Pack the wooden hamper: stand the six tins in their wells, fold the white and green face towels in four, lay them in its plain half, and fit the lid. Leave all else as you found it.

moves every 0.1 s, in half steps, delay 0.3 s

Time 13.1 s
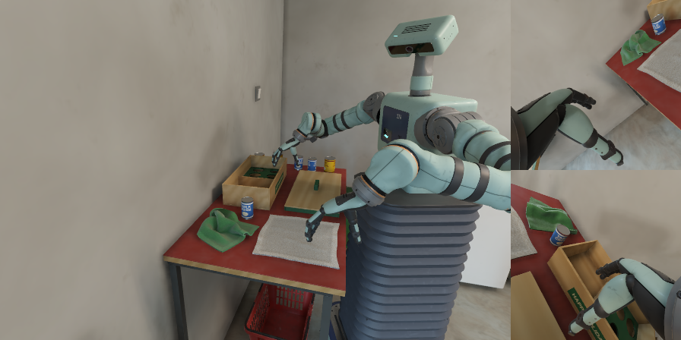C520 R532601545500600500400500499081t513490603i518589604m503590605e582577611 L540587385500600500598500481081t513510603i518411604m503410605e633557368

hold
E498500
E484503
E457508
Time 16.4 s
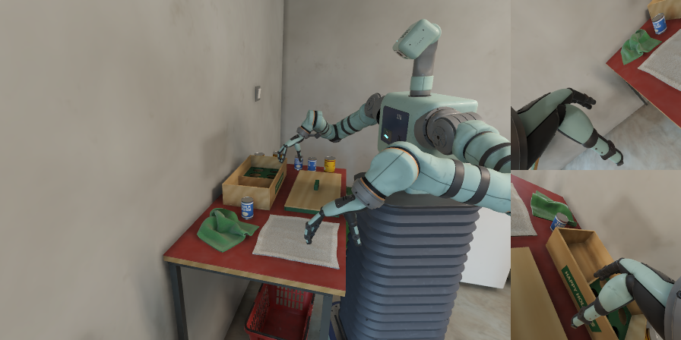C520 R540601564501600500400500490075t513496605i518582606m503585606e602585620 L540588384500600500598500481081t513510603i518411604m503410605e633557368

R558502588502486499500e618486514
R564502587502490499500
R567504583502492499500
R572504580502490499500
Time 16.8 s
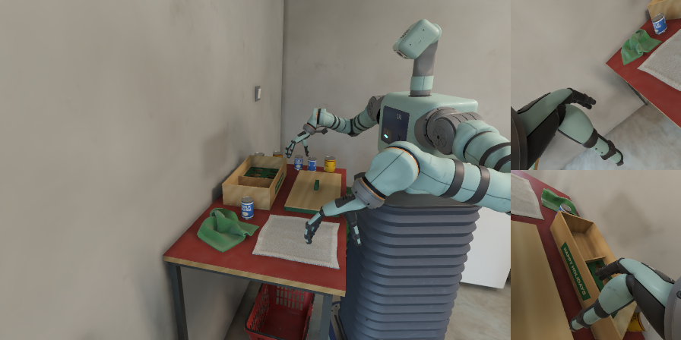C520 R551602584500600499402500480080t513493604i518585606m503586606e628579630 L540588384500600500598500481081t513510603i518411604m503410605e633557368

R576504574502490499500e601502469
R583504568502492499500e594504459
R587504562499490498500e591498456
R589504560499490498500e585490456
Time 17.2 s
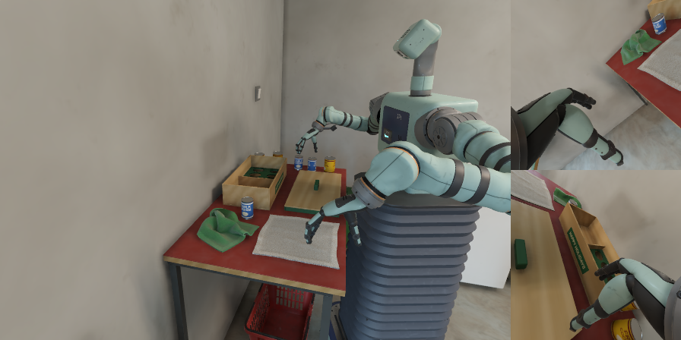C520 R568603604499600500404499471080t513493604i518585606m503586606e659577626 L540588384500600500598500481081t513510603i518411604m503410605e633557368

R588508558501490497500e574492455
R584516553499490498500e559498454
R574524548499490498500e545502458
R548532531e526510469
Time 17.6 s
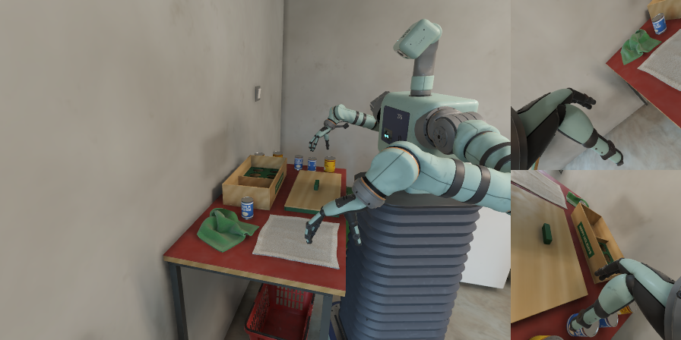C520 R585604616499600500406499465080t513493604i518585606m503586606e674577619 L540588384500600500598500481081t513510603i518411604m503410605e633557368

R521532512e507516481
R505518503
hold
hold
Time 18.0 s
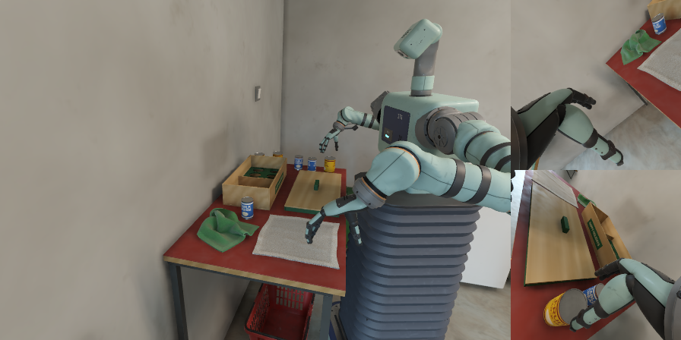C520 R598609624499600500408499460080t513493604i518585606m503586606e685577610 L540588384500600500598500481081t513510603i518411604m503410605e633557368

hold
hold
hold
hold
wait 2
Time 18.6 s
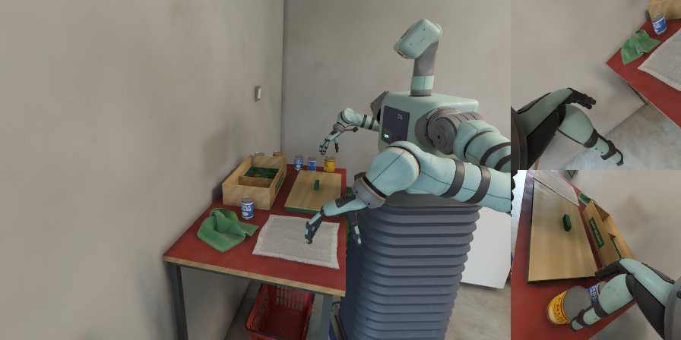C520 R599611624500600500408500460080t513493604i518585606m503586606e685578609 L540588384500600500598500481081t513510603i518411604m503410605e633557368

R503506501
R505518503
R508534504499500498500
R508544504
R503538501
R500526500
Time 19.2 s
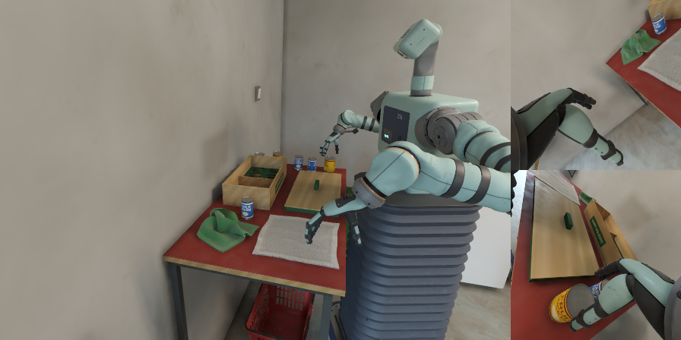C520 R600615625500600500408500460080t513493604i518585606m503586606e685581607 L540588384500600500598500481081t513510603i518411604m503410605e633557368

R500512500
R500502500
hold
Rt500504500i500500499m500498499
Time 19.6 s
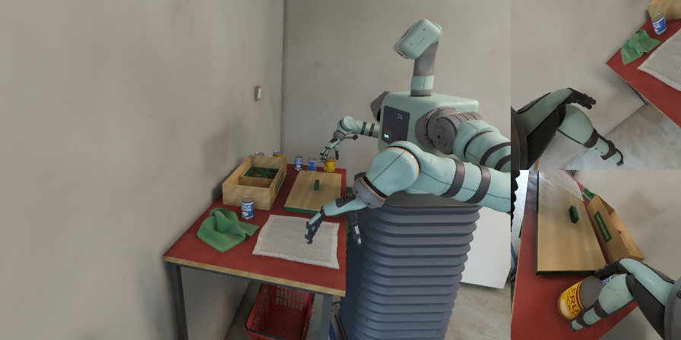C520 R600622625500600500408500460080t513493604i518585606m503586606e684584604 L540588384500600500598500481081t513510603i518411604m503410605e633557368

Rt500506500i500498499m500496499
Ri500498500m500496500
Rt500505500i500500499m500495500
Rt500505500m500494500
Rt500505500i500503498
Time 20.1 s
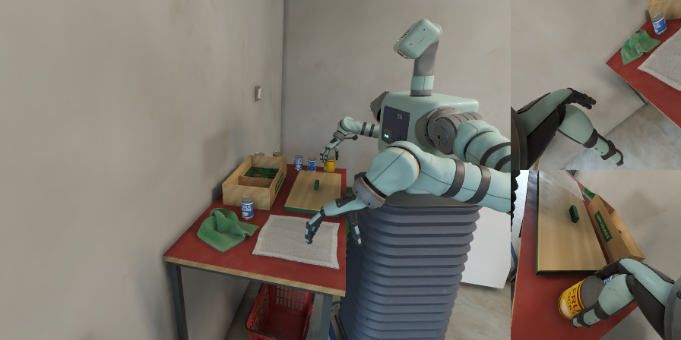C520 R600622625500600500408500460070t513499604i518580607m503583605e684584604 L540588384500600500598500481081t513510603i518411604m503410605e633557368

Rt500505500i500508498m500495500
Rt500505500m500495500
Rt500501500m500495500
Rm500495500
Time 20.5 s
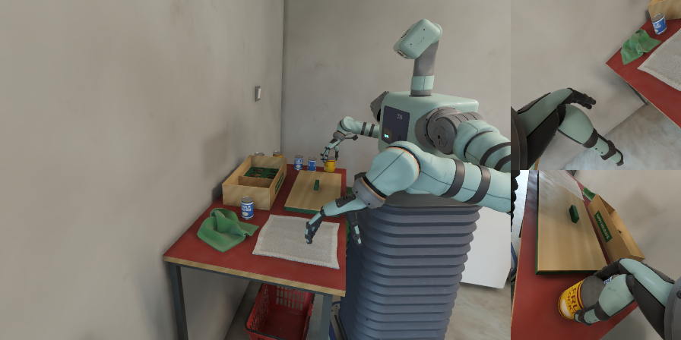C520 R600622625500600500408500460062t513504604i517580607m504577605e684584604 L540588384500600500598500481081t513510603i518411604m503410605e633557368

Rt500499500m500495500
Rt500511500i500494502m500498500
Rt501522498i500487503m500495499
Rt502531495i500482503m500492499
Rt501526496i500486502m500489499
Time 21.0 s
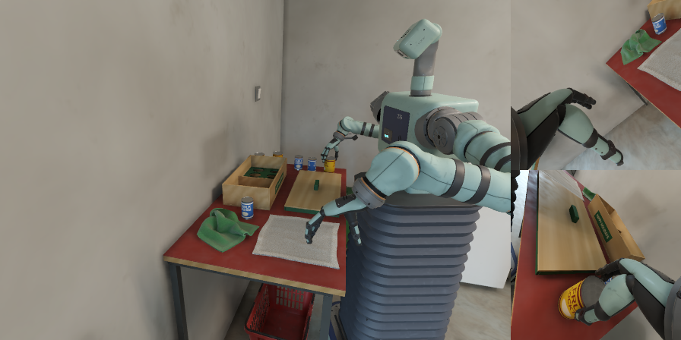C520 R600622625500600500408500460062t513505604i518586605m504572605e684584604 L540588384500600500598500481081t513510603i518411604m503410605e633557368

Rt500524495i499488501m501483498
Rt500525495i499489500m501482497
Rm501483497
Rt500526494
hold
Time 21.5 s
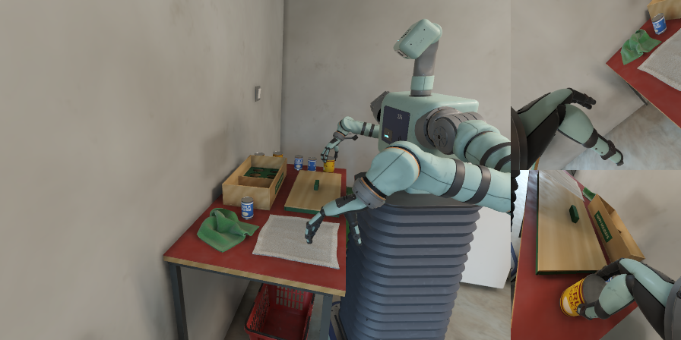C520 R600622625500600500408500460051t514511605i518575608m503574605e684584604 L540588384500600500598500481081t513510603i518411604m503410605e633557368

hold
R501498502
R501498504
hold
hold
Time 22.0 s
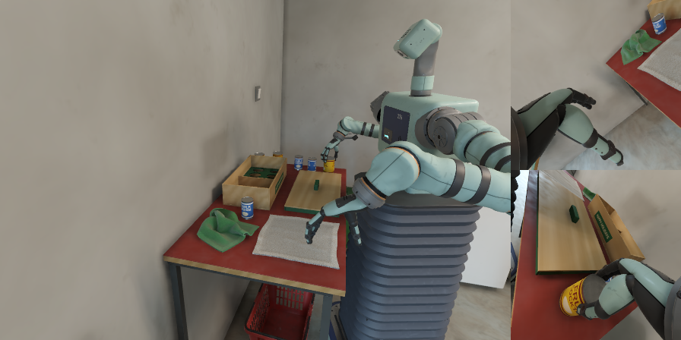C520 R600622625500600500408500460051t514511605i518574607m503574605e684584604 L540588384500600500598500481081t513510603i518411604m503410605e633557368

hold
R500484500e501498502
R498464501
R498436501
R500410500
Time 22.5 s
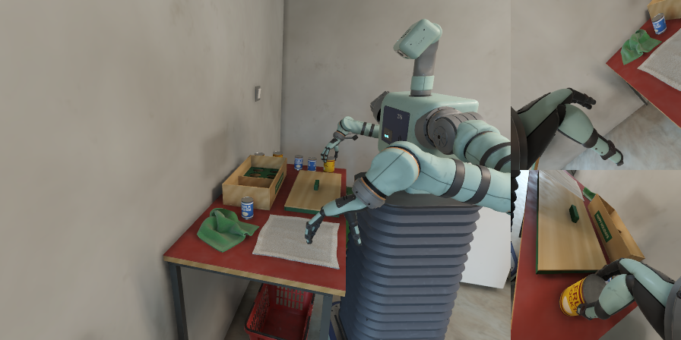C520 R600621625500600500408500460051t514511605i518574607m503574605e684584604 L540588384500600500598500481081t513510603i518411604m503410605e633557368

R497398499e508436537
R489398497e500442538
R458422495t499525494i500492500e472450551
R426448492e444466562
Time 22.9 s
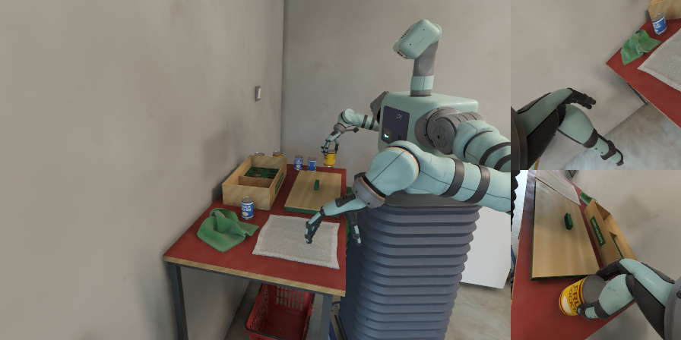C520 R600606625501600500408500460051t514511605i518574607m503574605e686572611 L540588384500600500598500481081t513510603i518411604m503410605e633557368

R405474491500502500500
R396492491
R396496490501504502500
R398496489
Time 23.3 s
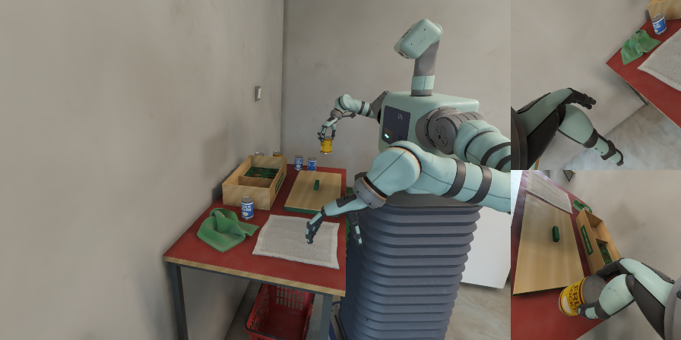C520 R589591624501600500408501460051t513511604i518574607m503574605e675564624 L540588384500600500598500481081t513510603i518411604m503410605e633557368

R397496487
R395496488501502502500e402482529
R395496488501504502500
R395496488
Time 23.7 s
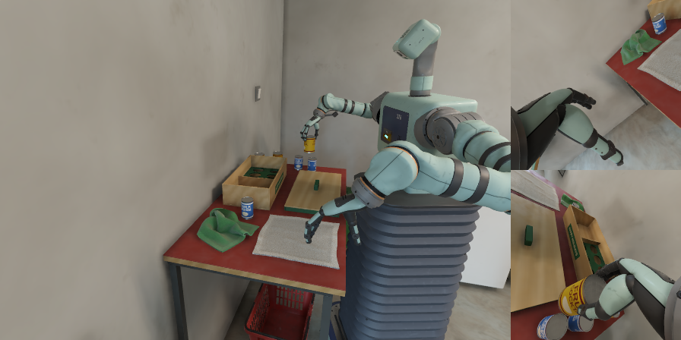C520 R568591622501600500407501462051t513511604i518574607m503574605e660560633 L540588384500600500598500481081t513510603i518411604m503410605e633557368

R396496490499502504500
R398496489501504504500e401494498
R398496491501504504500e398516489
R398494491e399530480
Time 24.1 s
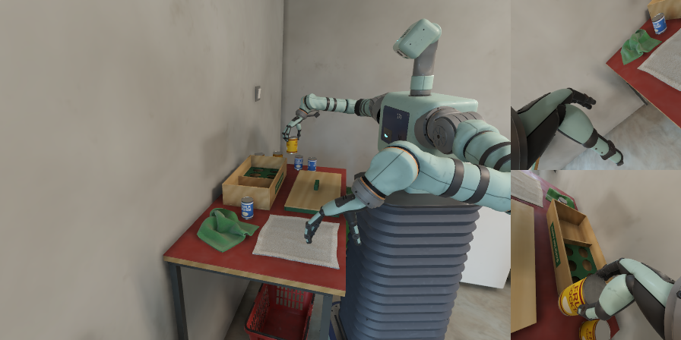C520 R542592619502600500407502464051t513511604i518574607m503574605e631552638 L540588384500600500598500481081t513510603i518411604m503410605e633557368

R401494488501502502500e400534471
R412496487501502502500
R427500488
R446508490
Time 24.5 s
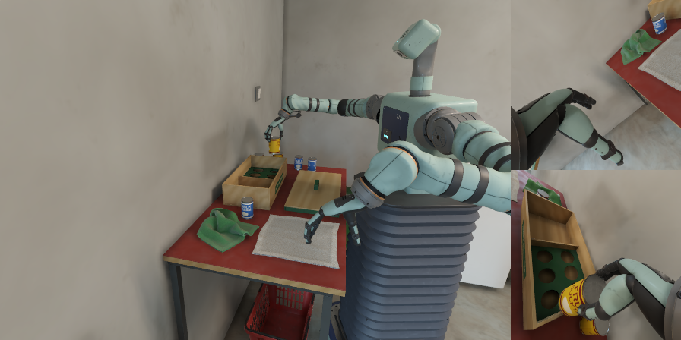C520 R519591617501600500406501466051t513511604i518574607m503574605e609557634 L540588384500600500598500481081t513510603i518411604m503410605e633557368

R472528492
R492550496
R499568498
R501574497
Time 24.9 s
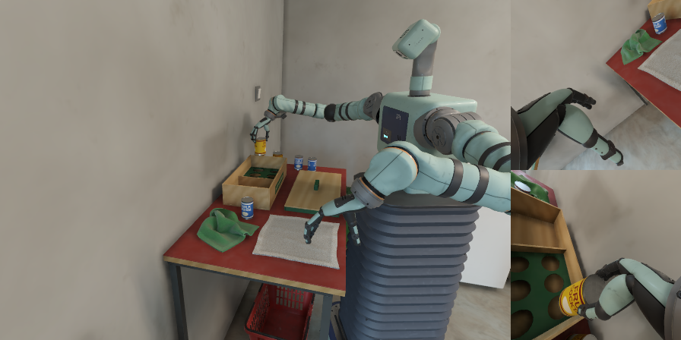C520 R505593615501600500406501467051t513511604i518574607m503574605e597562629 L540588384500600500598500481081t513510603i518411604m503410605e634557368

R502558499
R502536499
R501516497
R504502499
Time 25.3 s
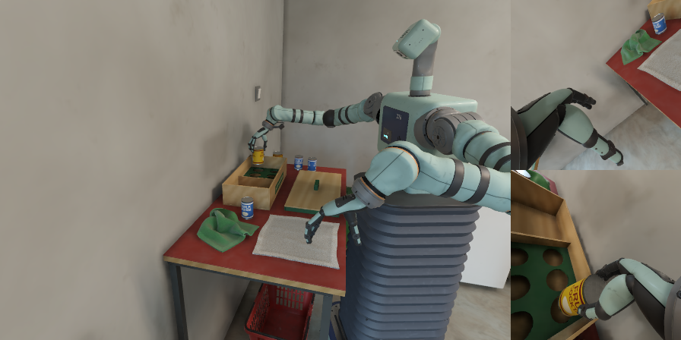C520 R504609615501600500406500467051t513511604i518574607m503574605e598569626 L540588384500600500598500481081t513510603i518411604m503410605e634557368

Rt501525495i498492501
hold
hold
hold
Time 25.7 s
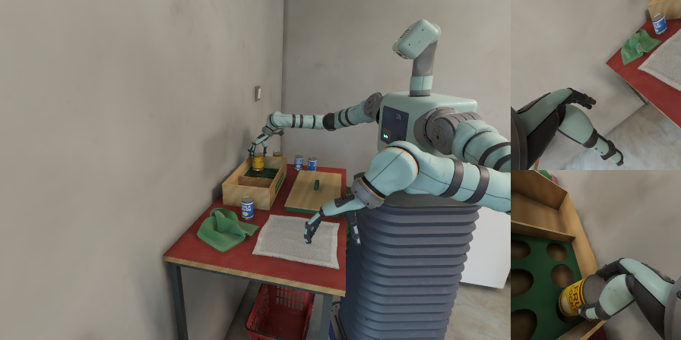C520 R504613615500600500406500466051t513511604i518574607m503574605e598571626 L540588384500600500598500481081t513510603i518411604m503410605e634557368

hold
R504494499
R503492497
hold
hold
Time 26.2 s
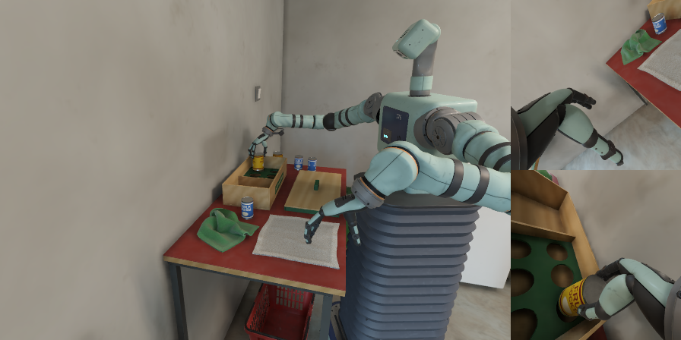C520 R504613615500600500406500466051t513510604i517574608m503574605e598571626 L540588384500600500598500481081t513510603i518411604m503410605e633557368

hold
R503496501
R504498505
R504500507
R505500509
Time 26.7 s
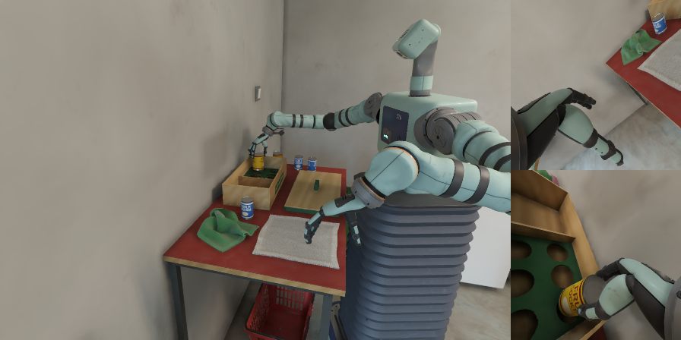C520 R504612614500600500406500466051t513510604i517574608m503574605e598571626 L540588384500600500598500481081t513510603i518411604m503410605e633557368

R504502507
R503504503
R503504501
R502504499
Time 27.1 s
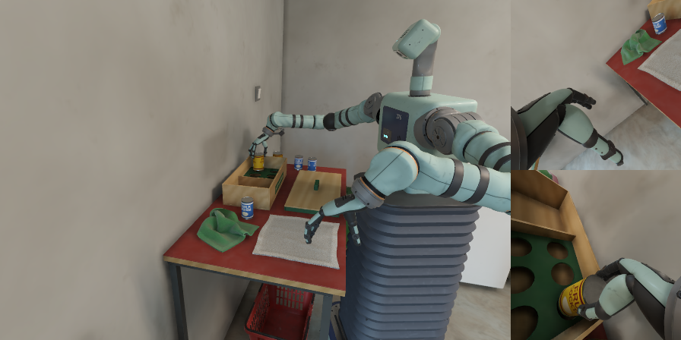C520 R505613616500600500406500466051t513510604i517574608m503574605e599571626 L540588384500600500598500481081t513510603i518411604m503410605e634557368

R502506499
R502506499
R504504499
R504504501
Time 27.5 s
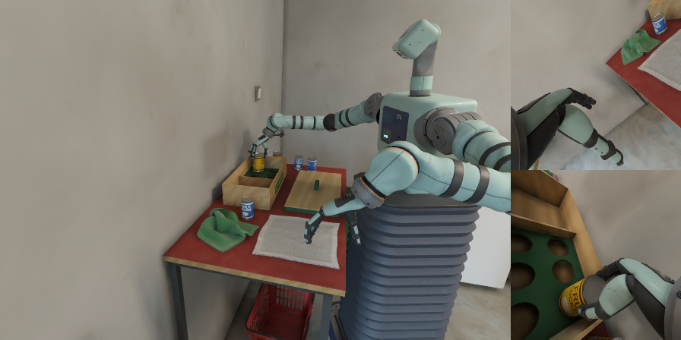C520 R505615616500600500406500466051t513510604i517574608m503574605e599572625 L540588384500600500598500481081t513510603i518411604m503410605e633557368

R503506501
R502506499
R502506499
R502506499
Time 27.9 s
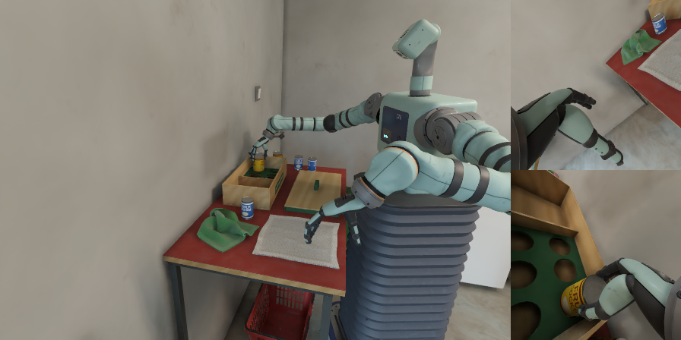C520 R505618616500600500406500466051t513510604i517574608m503574605e599573625 L540588384500600500598500481081t513510603i518411604m503410605e634557368

R502504499
R502504499
R502502499
hold
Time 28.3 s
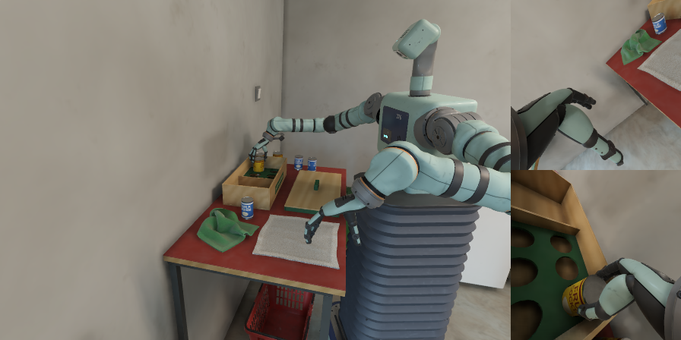C520 R505620616500600500406500466051t513510604i517574608m503574605e599574624 L540588384500600500598500481081t513510603i518411604m503410605e633557368

R503500501
hold
hold
R501496502
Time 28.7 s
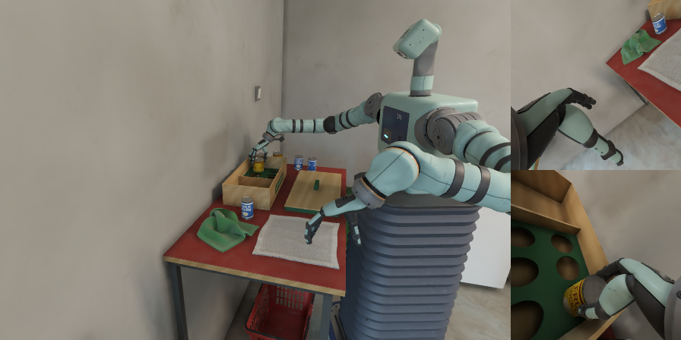C520 R505621616500600500406500466051t513510604i517574608m503574605e598575624 L540588384500600500598500481081t513510603i518411604m503410605e633557368

hold
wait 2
R503496501
hold
hold
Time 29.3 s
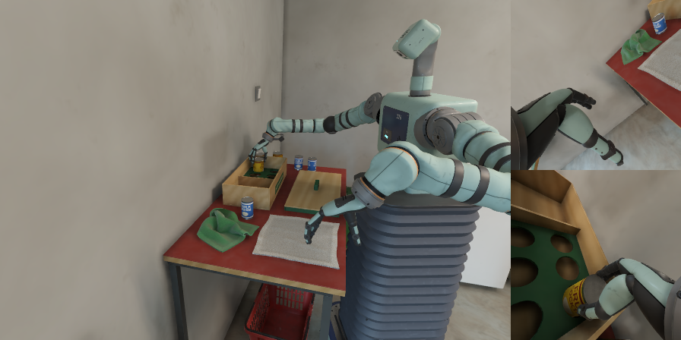C520 R504620616500600500406500466051t513510604i517574608m503574605e598574624 L540588384500600500598500481081t513510603i518411604m503410605e633557368

R502496499
hold
R502498499t500513498i500496500m501491499
Rt501500500i500499500m500499500
Rt500499500i500501500m500501500
Rt500499500i500502500m500502500
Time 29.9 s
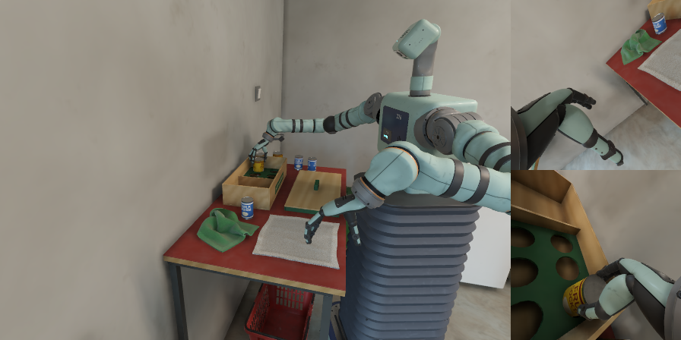C520 R504620616500600500406500466052t513510604i517574608m503574605e598574624 L540588384500600500598500481081t513510603i518411604m503410605e633557368

Rt499499500i500502500m500502500
Rt499498500i500502500m500503500
R501490502t499497500
R500480500m500501500
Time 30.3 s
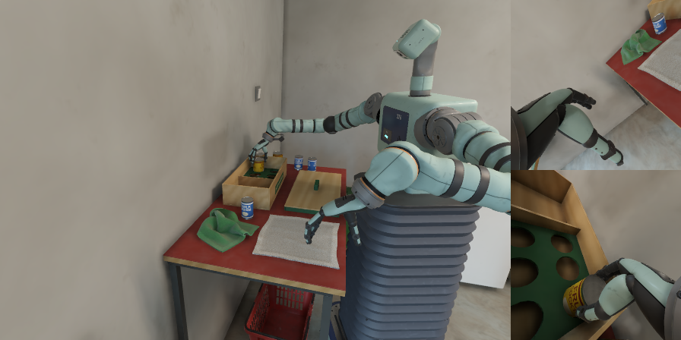C520 R505620616500600500406500466057t513507604i518577607m503576605e598574624 L540588384500600500598500481081t513510603i518411604m503410605e633557368

R500460500t500499500
R501430502t500497500i500504499
R502422514500506500500t500489500i500508498m500506500
R502438533500516500500t500488500i500509498m500507500
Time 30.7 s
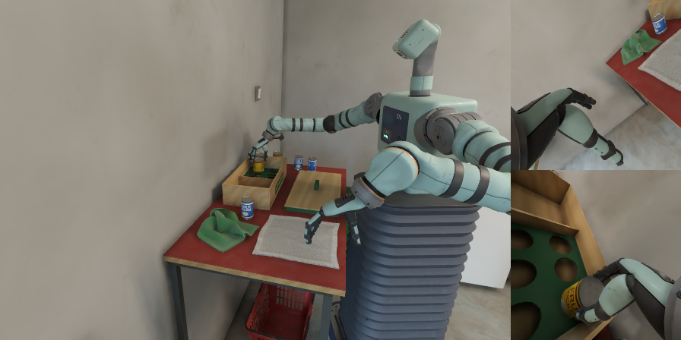C520 R504616616500600500406500466061t513505605i518578607m503578605e598572625 L540588384500600500598500481081t513510603i518411604m503410605e633557368

R500464551500526500500i500508498
R499488563500532500500
R501502567500534500500i500503499
R500506565500534500500
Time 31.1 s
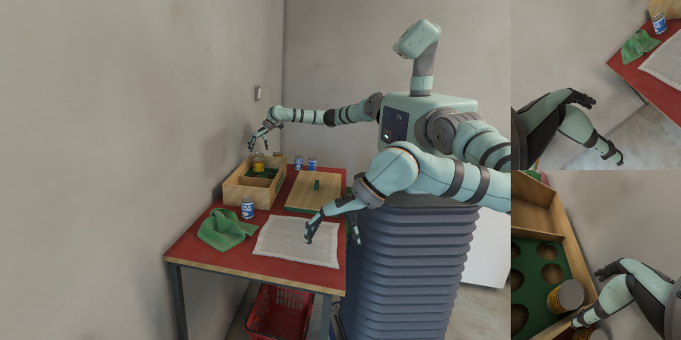C520 R504604623500600500403500478079t513494604i518586605m503584606e599565628 L540588384500600500598500481081t513510603i518411604m503410605e633557368

R501512561500532500500
R500518552501526502500i500499500
R502524537503518501500i500498501
R502528520i500497501
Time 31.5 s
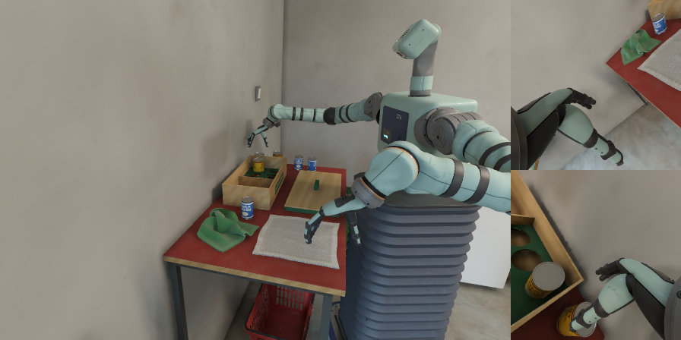C520 R503605637501600499400501503081t513493604i518589604m503585605e599564629 L540588384500600500598500481081t513510603i518411604m503410605e633557368

R501520510
R501506504
R502500499500500500500
hold
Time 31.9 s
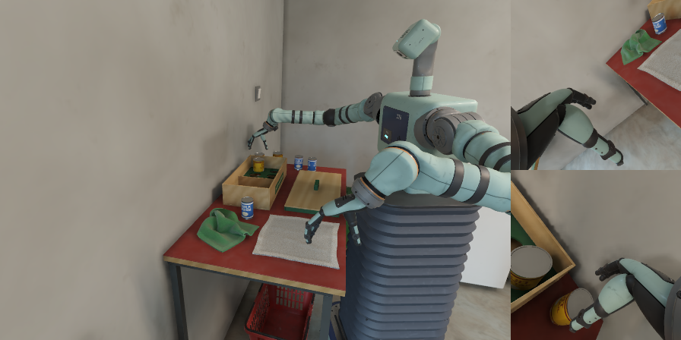C520 R503611643500600500401500511080t513493604i518586605m503585605e598566628 L540588384500600500598500481081t513510603i518411604m503410605e633557368

R502496499
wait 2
R505506503
R510516505
R511530507
